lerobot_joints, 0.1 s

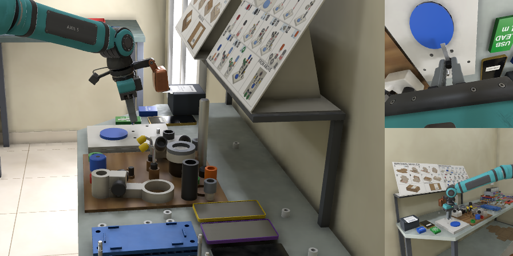R joints -23 6 103 -10 62 45, 698 239 70, 20 -8 -98, 31 95 -1, 12. Camera 51 -1216 637, 47 81 -35, 87 -49 4
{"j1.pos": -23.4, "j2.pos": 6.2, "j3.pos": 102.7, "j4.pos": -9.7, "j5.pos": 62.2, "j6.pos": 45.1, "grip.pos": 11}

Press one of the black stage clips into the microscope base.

{"j1.pos": -23.9, "j2.pos": 7.2, "j3.pos": 102.5, "j4.pos": -9.5, "j5.pos": 61.6, "j6.pos": 46.3, "grip.pos": 6}
